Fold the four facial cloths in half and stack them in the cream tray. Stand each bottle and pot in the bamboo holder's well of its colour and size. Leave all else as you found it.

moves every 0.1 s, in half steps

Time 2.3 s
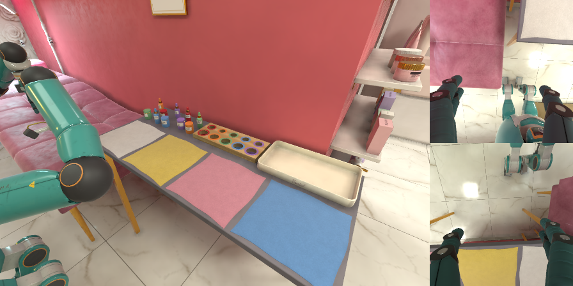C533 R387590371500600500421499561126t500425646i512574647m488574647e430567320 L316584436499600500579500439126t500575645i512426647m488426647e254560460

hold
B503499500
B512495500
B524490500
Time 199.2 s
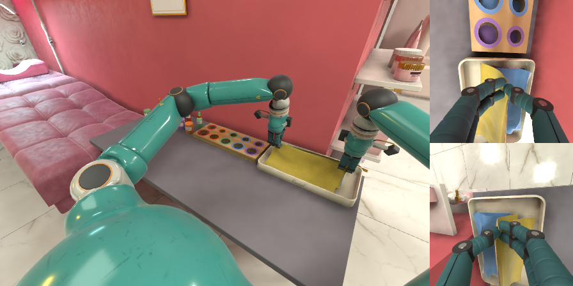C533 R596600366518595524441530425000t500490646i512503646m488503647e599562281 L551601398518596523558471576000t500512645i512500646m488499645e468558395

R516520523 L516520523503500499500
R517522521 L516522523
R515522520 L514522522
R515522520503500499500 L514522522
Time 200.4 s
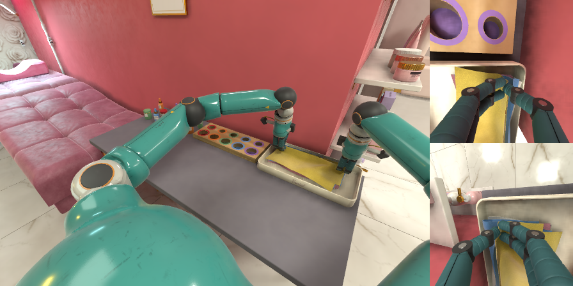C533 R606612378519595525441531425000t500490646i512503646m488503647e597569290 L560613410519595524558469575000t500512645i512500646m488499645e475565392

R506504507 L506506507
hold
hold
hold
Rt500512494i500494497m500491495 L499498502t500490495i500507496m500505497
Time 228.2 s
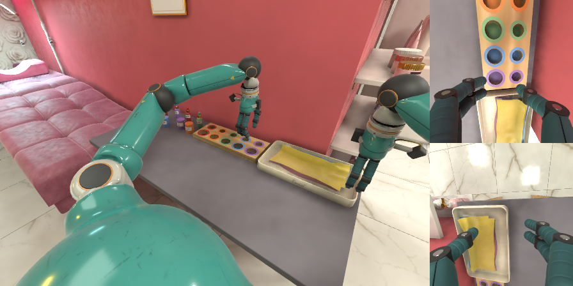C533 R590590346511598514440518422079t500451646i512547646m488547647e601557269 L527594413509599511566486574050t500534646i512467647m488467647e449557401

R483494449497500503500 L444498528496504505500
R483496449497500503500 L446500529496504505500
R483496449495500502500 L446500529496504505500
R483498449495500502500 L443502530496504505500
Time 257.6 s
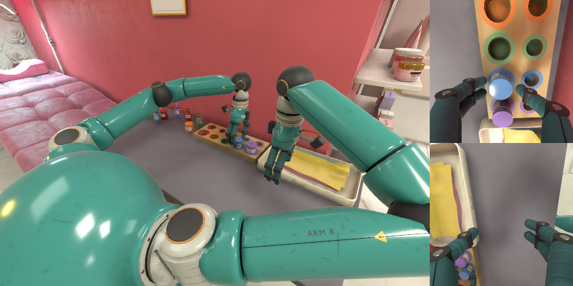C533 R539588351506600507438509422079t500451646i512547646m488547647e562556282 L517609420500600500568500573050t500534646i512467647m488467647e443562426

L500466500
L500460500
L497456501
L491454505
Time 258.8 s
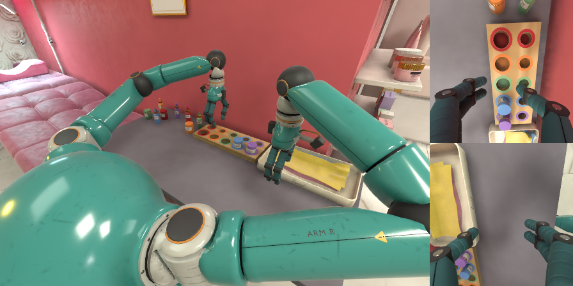C533 R539588351506600507438509422079t500451646i512547646m488547647e562556282 L494594436501600500568500573050t500534646i512467647m488467647e424555436

L431500548e428484520
L431498546e431490518
L431500546
L433500547
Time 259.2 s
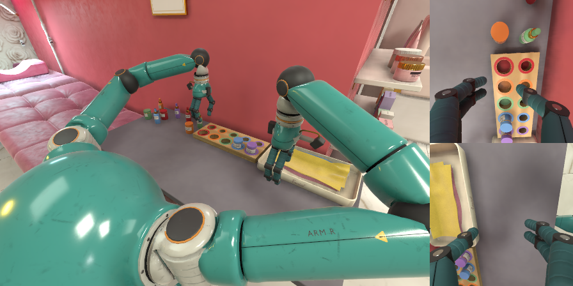C533 R539588351506600507438509422079t500451646i512547646m488547647e562556282 L479593446500600500568500573050t500534646i512467647m488467647e408554440

L432500549
L431500546
L431500546
L431500548
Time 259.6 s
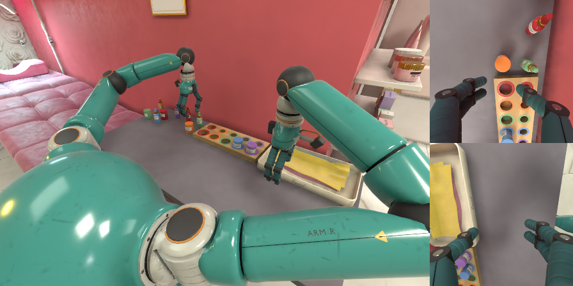C533 R539588351506600507438509422079t500451646i512547646m488547647e562556282 L466593455500600500568500573050t500534646i512467647m488467647e395555442

L431500548
L433500547
L434500545
L431500546e450500493
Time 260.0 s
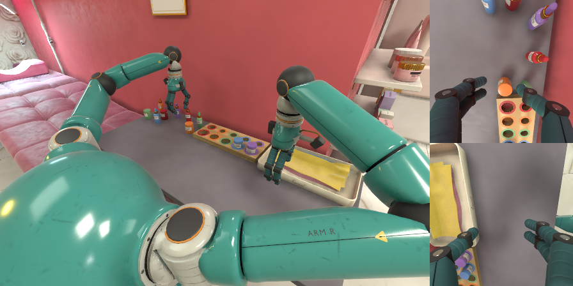C533 R539588351506600507438509422079t500451646i512547646m488547647e562556282 L450593467500600499568500573050t500534646i512467647m488467647e384557442

L431500548e453500492
L431500546e459502493
L431500546e462502492
L431498546
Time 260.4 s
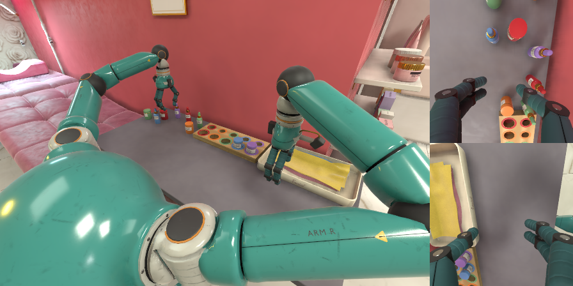C533 R539588351506600507438509422079t500451646i512547646m488547647e562556282 L437593476501600499568500573050t500534646i512467647m488467647e374557440

L431500546
L431500546
L431500546
L431500546
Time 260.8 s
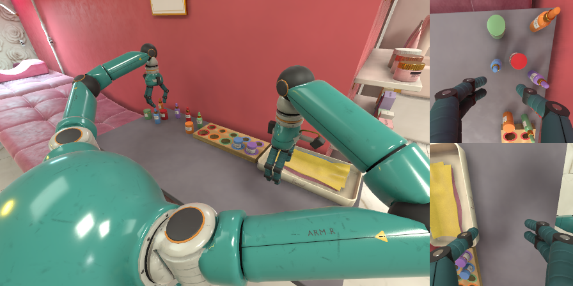C533 R539588351506600507438509422079t500451646i512547646m488547647e562556282 L420593487501600499568500573050t500534646i512467647m488467647e369558439

L431500546
L431500546
L437502544
L440506541
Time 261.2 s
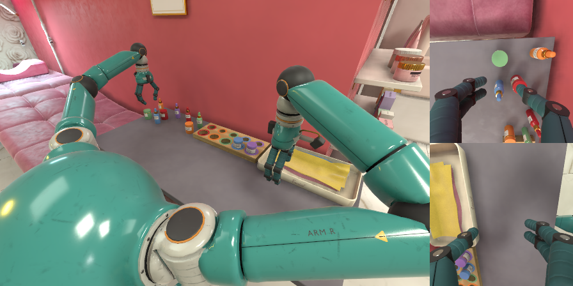C533 R539588351506600507438509422079t500451646i512547646m488547647e562556282 L406594497501600499568500573050t500534646i512467647m488467647e366558438

L450520535
L462534527
L477544516
L490548507
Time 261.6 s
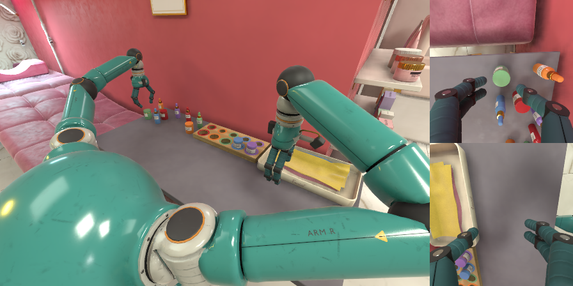C533 R539588351506600507438509422079t500451646i512547646m488547647e562556282 L399601502501600499568500573050t500534646i512467647m488467647e365561438

L497546501
L500542500
L500534500
L500530500
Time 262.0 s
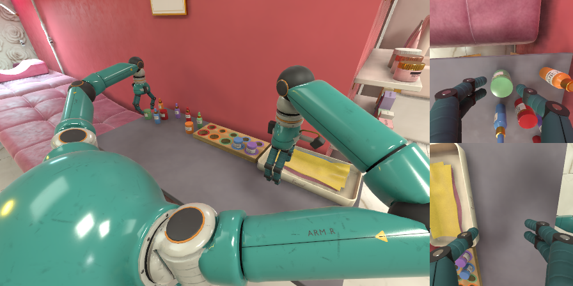C533 R539588351506600507438509422079t500451646i512547646m488547647e562556282 L399610502501600500568500573050t500534646i512467647m488467647e363563438

L500524500
L500520500e495496496
Le499492497
L500502500502500501500
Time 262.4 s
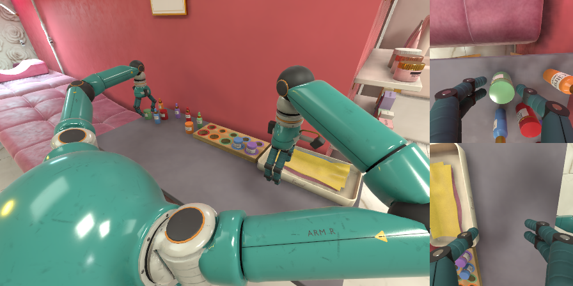C533 R539588351506600507438509422079t500451646i512547646m488547647e562556282 L399613502501600500568500573050t500534646i512467647m488467647e362563437

L500500500
Lt500495500i500504500m500505500
Li500505500m500506500
Lt500495500i500505500
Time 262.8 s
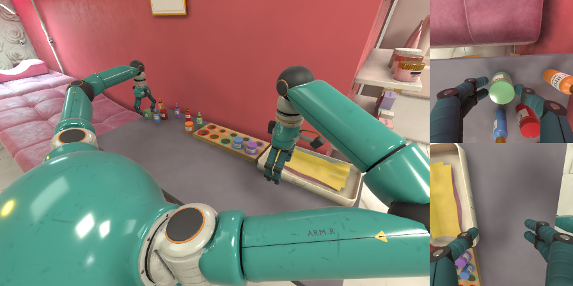C533 R539588351506600507438509422079t500451646i512547646m488547647e562556282 L399613502500600500568500573042t500530646i512471647m488471647e362563437

Lt500494500i500505500m500506500
Lt500494500i500505500m500506500
Lt500499500i500505500m500506500
Li500505500m500501500
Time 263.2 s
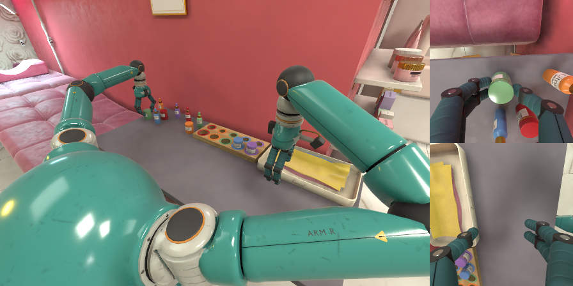C533 R539588351506600507438509422079t500451646i512547646m488547647e562556282 L399613502500600500568500573035t500527646i512476647m488475647e362563437

Lt500497499i500501500m500502499
Lt500492498i500501499m500504498
Lt500489497i500504498m500507498
Lt500492498i500504499m500506499
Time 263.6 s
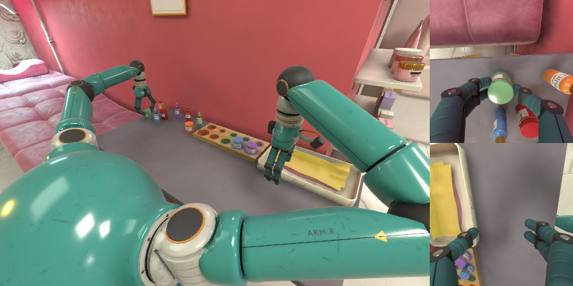C533 R539588351506600507438509422079t500451646i512547646m488547647e562556282 L399613502500600500568500573032t500525645i512476646m488475647e362563437

Li500505499
hold
hold
L500492500
L500484500
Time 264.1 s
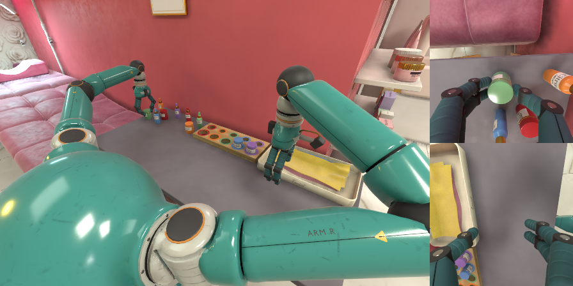C533 R539588351506600507438509422079t500451646i512547646m488547647e562556282 L399613502500600500568500573032t500525645i512476646m488475647e362563437

L500476500
L500472500
L500464500t500492498m500507498
L502458501i500506499m500508498
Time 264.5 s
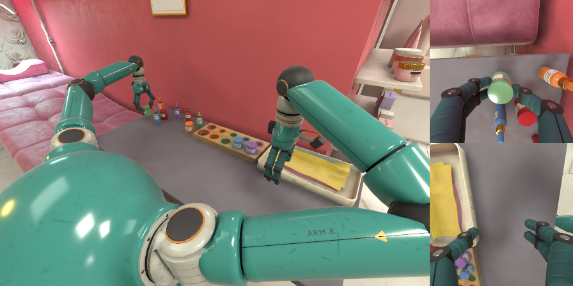C533 R539588351506600507438509422079t500451646i512547646m488547647e562556282 L399606502500600500568499573032t500525645i512476646m488475647e363561437

L501454498t500491497i500507498
L501448498
L502442496
L510438493
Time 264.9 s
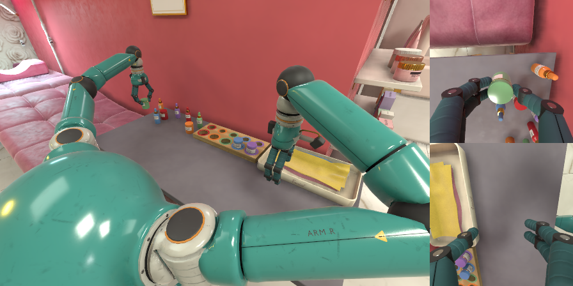C533 R539588351506600507438509422079t500451646i512547646m488547647e562556282 L399595502500600500568499573032t500525645i512476646m488476647e366558438

L521442481
L534450467
L548466456
L558482449
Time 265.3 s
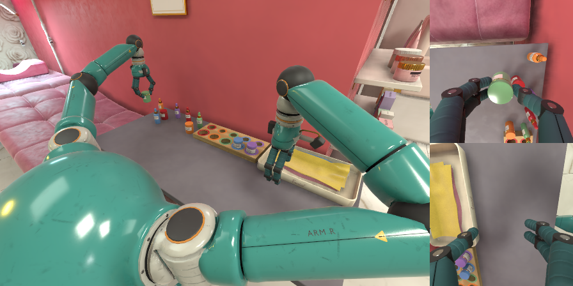C533 R539588351506600507438509422079t500451646i512547646m488547647e562556282 L404585497500600501568499573032t500525645i512476646m488476647e368555437

L560496448498498499500
L564502450
L566506450498500499500
L569506454
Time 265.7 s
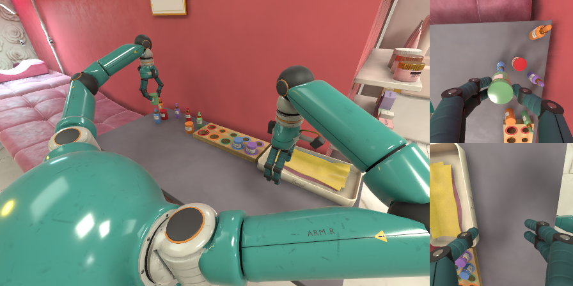C533 R539588351506600507438509422079t500451646i512547646m488547647e562556282 L418584485500600500567500574032t500525645i512476646m488476647e368555438

L570510456e522494505
L569512458
L569512458
L568512460
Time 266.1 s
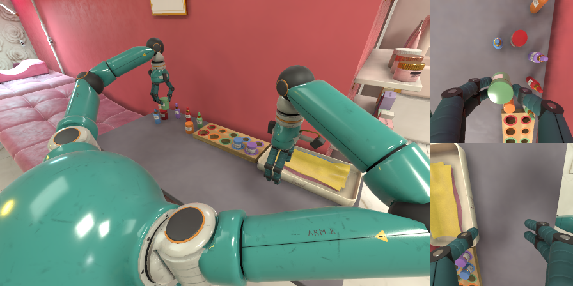C533 R539588351506600507438509422079t500451646i512547646m488547647e562556282 L434587475500600500568500574032t500525645i512476646m488476647e374555439

L570512461
L572512460
L571512459
L569512458
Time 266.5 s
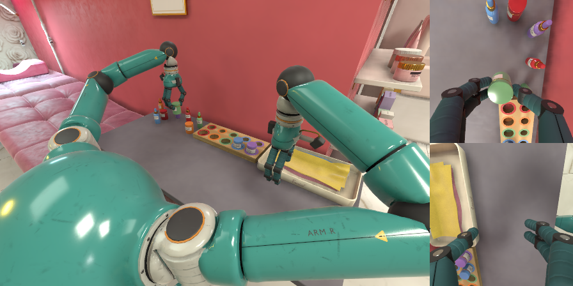C533 R539588351506600507438509422079t500451646i512547646m488547647e562556282 L448589467500600500568500574032t500525645i512476646m488476647e383555441

L568512460e545496502
L571512459e552494501
L569510458e555496500
L570508456e555498498
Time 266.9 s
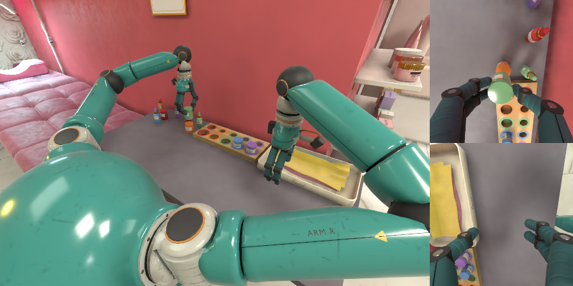C533 R539588351506600507438509422079t500451646i512547646m488547647e562556282 L464592457500600500568500574032t500525645i512476646m488476647e394554442

L568506456
L568506456
L568506456
L568506456
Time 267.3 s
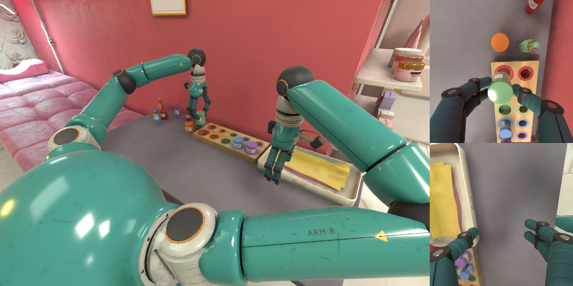C533 R539588351506600507438509422079t500451646i512547646m488547647e562556282 L477594448499600500568501574032t500525645i512476646m488476647e407554440

L566506455
L563506456
L560506459
L556506463
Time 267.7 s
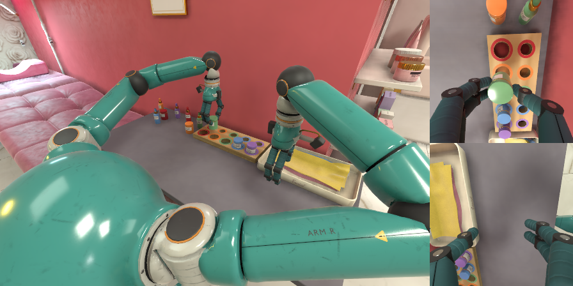C533 R539588351506600507438509422079t500451646i512547646m488547647e562556282 L493595438500600500568501574032t500525645i512476646m488476647e420554437

L549510467
L541516472
L532524477
L525528483
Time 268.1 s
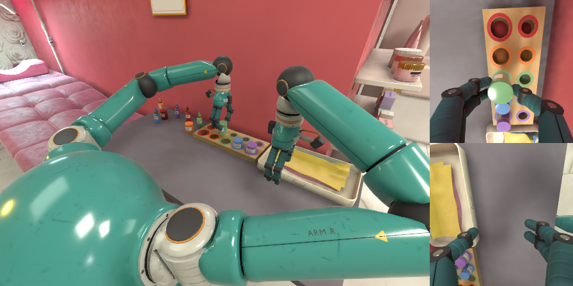C533 R539588351506600507438509422079t500451646i512547646m488547647e562556282 L502599431500600500568501574032t500525645i512476646m488476647e429556433

L516530489
L509528495
L503524497
L501518498
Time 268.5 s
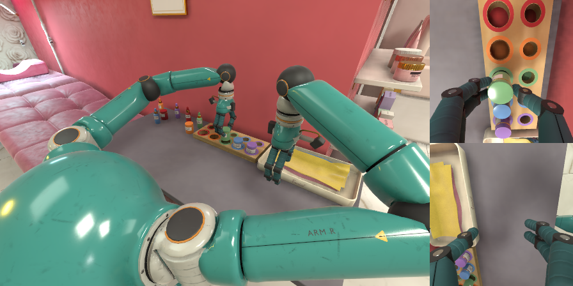C533 R539588351506600507438509422079t500451646i512547646m488547647e562556282 L504605430500600500568500574032t500525645i512476646m488476647e431559433

L500510500e497500501
Le498494499
hold
hold
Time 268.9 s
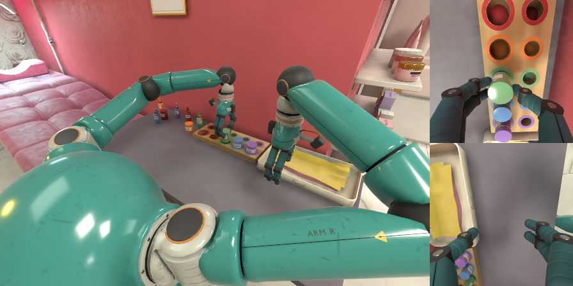C533 R539588351506600507438509422079t500451646i512547646m488547647e562556282 L504606430500600500568500574032t500525645i512476646m488476647e431558433

hold
L500502500t500491498m500509497
hold
L500504500
L500508500
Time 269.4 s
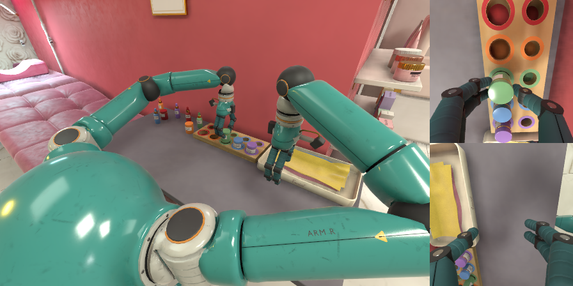C533 R539588351506600507438509422079t500451646i512547646m488547647e562556282 L504607430500600500568500574032t500526646i512477646m488476647e431559433

L500510500
L500510500
L500508500
L500508500
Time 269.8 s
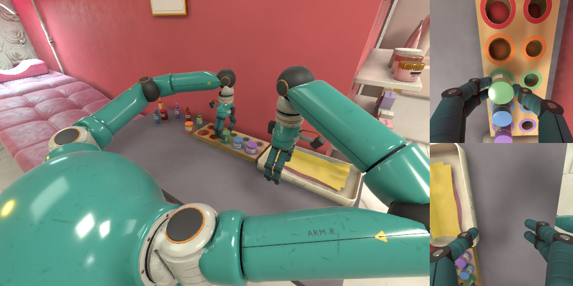C533 R539588351506600507438509422079t500451646i512547646m488547647e562556282 L504609430500600500568500574032t500526646i512477646m488476647e430560434

L500510500
L500510500
L500508500
L500506500
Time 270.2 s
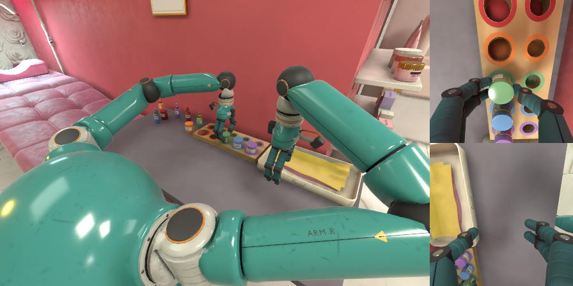C533 R539588351506600507438509422079t500451646i512547646m488547647e562556282 L504611430500600500568500574032t500526646i512477646m488476647e430561434

L500506500
L500504500
L500502500
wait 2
Lt500495499i500503499m500504499
Lt500499500i500500501m500500501
Lt500502500i500498500m500499500
Lt500503500i500497500m500497500
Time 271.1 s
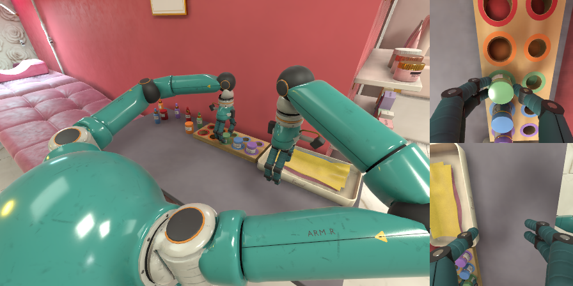C533 R539588351506600507438509422079t500451646i512547646m488547647e562556282 L504612430500600500568500574035t500527646i512475647m488475647e430561434

Lt500504500i500496500m500496500
Lt500507500i500493500m500492500
Lt500505500i500494500
hold
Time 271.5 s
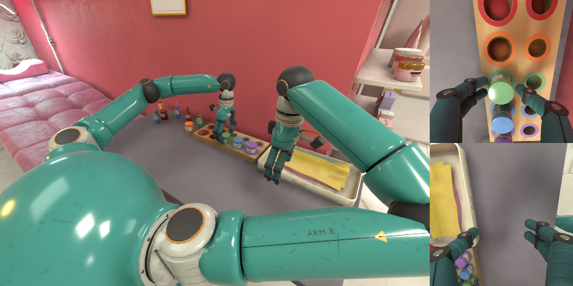C533 R539588351506600507438509422079t500451646i512547646m488547647e562556282 L504612430500600500568500574048t500533646i512469647m488468647e430561434

Li500498500
hold
Li500499500
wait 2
L500494500
L500488500
L500480500
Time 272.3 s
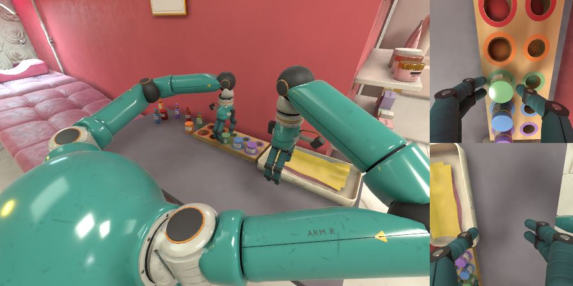C533 R539588351506600507438509422079t500451646i512547646m488547647e562556282 L504611430500600500568500574050t500534646i512467647m488467647e430561434

L500474500
L500468500
L497464501
L490462507
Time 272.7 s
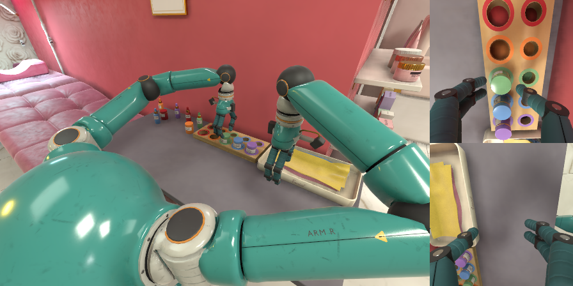C533 R539588351506600507438509422079t500451646i512547646m488547647e562556282 L504604430500600500568500574050t500534646i512467647m488467647e431558433

L481462513500496500500
L469470521500492500500
L462480527500488500500
L455490533500484500500
